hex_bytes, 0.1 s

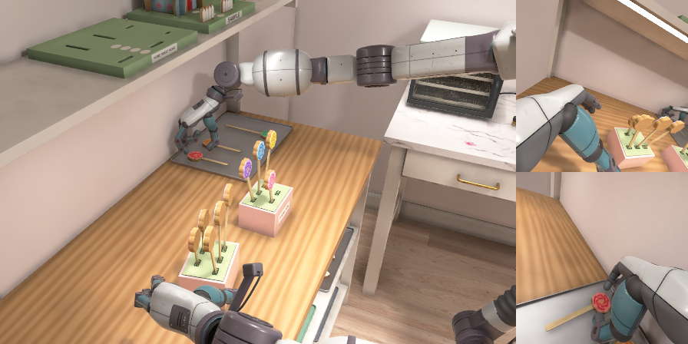R -166 754 1328, 4 99 -14, -94 -1 -34, 34, tips 23 21 140, 23 96 143, 9 54 93. L -91 624 603, 11 57 81, 99 0 -13, 119, tips 21 14 152, 30 -130 154, 6 -130 154. Base. Camera 786, 2 53 85, 100 -3 0

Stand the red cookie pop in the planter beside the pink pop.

7EB81083E7FF7F47FFBD2800800800800800800801806815800800800800800800000800800800800800800800800800800800800
